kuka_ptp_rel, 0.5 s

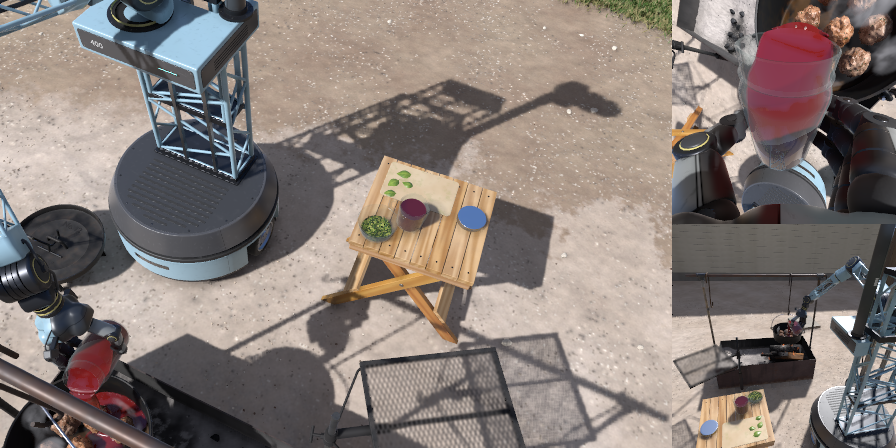R joints 13 73 41 90 136 -27 -76, 757 278 651, 3 35 -94, 45 -84 -30, 85, tips 0 -56 176, 30 52 178, 0 53 178, -30 51 178. Torso joints 475. Camera 1015 889 1937, -53 -17 -83, -41 91 7

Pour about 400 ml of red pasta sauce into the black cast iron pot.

PTP_REL {A1 -0.18, A2 2.44, A3 2.07, A4 -4.54, A5 2.43, A6 -7.91, A7 -1.78}
GRIP(70.4)
